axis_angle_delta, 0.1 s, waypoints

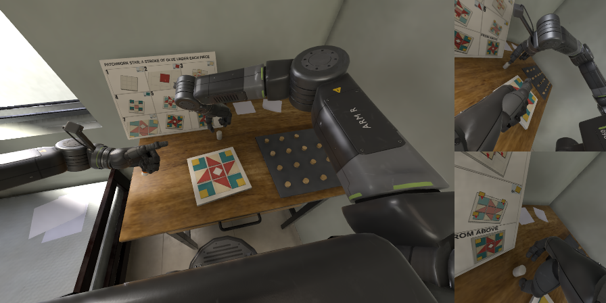R 526 -56 1050, 0 0 -100, 52 -86 0, 44, tips 15 18 124, 24 76 126, 6 76 125, -10 40 66, -21 39 59. L 311 131 1110, -71 -69 -17, -71 68 21, 0, tips 54 -100 78, 23 -47 56, 6 -37 54, -12 -35 50, -28 -37 61. Base. Head -10 52. Camera 66 -11 1474, 60 -11 -79, -17 -98 0

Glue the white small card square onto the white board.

right position: -0.2 -0.3 -2.7; rotation: -0.53 0.70 0.47 0.1; gripper: 4.3; thumb: 0.0 0.0 0.0; index: 0.0 0.1 0.0; middle: 0.0 0.1 0.0; ring: 0.0 0.0 0.0; little: 0.0 0.0 0.0
left position: 0.0 0.0 0.0; rotation: 0.23 -0.35 -0.91 0.4; thumb: 0.0 0.0 0.0; index: 0.0 -0.2 0.0; middle: 0.0 -0.4 0.0; ring: 0.0 -0.2 -0.2; little: 0.0 -0.2 -0.2
base: 0.0 0.0 0.0
head: 0.1 -0.1
